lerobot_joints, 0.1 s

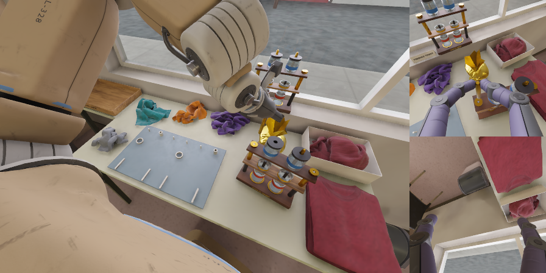R joints -26 133 37 103 -67 16 61, 460 -432 370, 40 -10 -91, 26 97 0, 126, tips 0 -74 146, 0 74 147. L joints 129 15 -108 127 -70 -25 -81, 468 104 350, 75 -16 -64, -21 -98 -1, 4, tips 0 11 145, 0 -10 146. Torso joints 437. Base. Head 36 48. Camera 91 45 626, 54 39 -74, 59 -81 0
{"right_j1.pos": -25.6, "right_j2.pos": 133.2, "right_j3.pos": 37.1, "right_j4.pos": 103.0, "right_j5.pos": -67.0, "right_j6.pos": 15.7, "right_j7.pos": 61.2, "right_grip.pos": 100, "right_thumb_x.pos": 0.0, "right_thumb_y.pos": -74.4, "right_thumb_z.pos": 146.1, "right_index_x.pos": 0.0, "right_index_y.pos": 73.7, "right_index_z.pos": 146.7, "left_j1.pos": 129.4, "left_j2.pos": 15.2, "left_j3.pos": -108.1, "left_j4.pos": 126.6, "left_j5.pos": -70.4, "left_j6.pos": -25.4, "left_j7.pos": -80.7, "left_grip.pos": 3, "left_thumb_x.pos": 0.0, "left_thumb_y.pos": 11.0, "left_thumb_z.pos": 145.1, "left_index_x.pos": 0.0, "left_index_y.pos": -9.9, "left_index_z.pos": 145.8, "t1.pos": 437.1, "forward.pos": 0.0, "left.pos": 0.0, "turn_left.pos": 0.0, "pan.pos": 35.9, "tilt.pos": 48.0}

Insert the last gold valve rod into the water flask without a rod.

{"right_j1.pos": -25.5, "right_j2.pos": 133.2, "right_j3.pos": 37.1, "right_j4.pos": 103.0, "right_j5.pos": -67.0, "right_j6.pos": 15.7, "right_j7.pos": 61.2, "right_grip.pos": 100, "right_thumb_x.pos": 0.0, "right_thumb_y.pos": -74.4, "right_thumb_z.pos": 146.1, "right_index_x.pos": 0.0, "right_index_y.pos": 73.6, "right_index_z.pos": 146.8, "left_j1.pos": 130.1, "left_j2.pos": 10.7, "left_j3.pos": -105.3, "left_j4.pos": 121.8, "left_j5.pos": -70.1, "left_j6.pos": -22.6, "left_j7.pos": -82.2, "left_grip.pos": 0, "left_thumb_x.pos": 0.0, "left_thumb_y.pos": -3.5, "left_thumb_z.pos": 138.4, "left_index_x.pos": 0.0, "left_index_y.pos": 12.3, "left_index_z.pos": 134.5, "t1.pos": 437.1, "forward.pos": -0.1, "left.pos": 0.1, "turn_left.pos": 0.0, "pan.pos": 35.8, "tilt.pos": 48.0}
